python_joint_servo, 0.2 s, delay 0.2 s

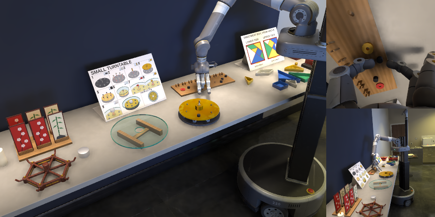R joints 19 70 33 96 -70 40 -78, 591 78 32, -2 3 -100, -45 89 4, 28, tips 0 -27 158, 30 123 159, 0 25 160, -30 125 156. Torso joints 951. Base. Camera 79 1804 972, 35 -77 -53, -92 -40 -4
arm.servo_j([0.323, 1.214, 0.574, 1.681, -1.214, 0.693, -1.361])
arm.gripper.move(0.028)
arm.move_thumb(0.000, -0.027, 0.158)
arm.move_index(0.030, 0.123, 0.159)
arm.move_middle(0.000, 0.025, 0.160)
arm.move_ring(-0.030, 0.125, 0.156)
torso.move(0.951)
base.move(0.000, 0.000, 0.000)

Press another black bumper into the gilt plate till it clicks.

arm.servo_j([0.313, 1.238, 0.560, 1.664, -1.222, 0.676, -1.349])
arm.move_index(0.030, 0.125, 0.156)
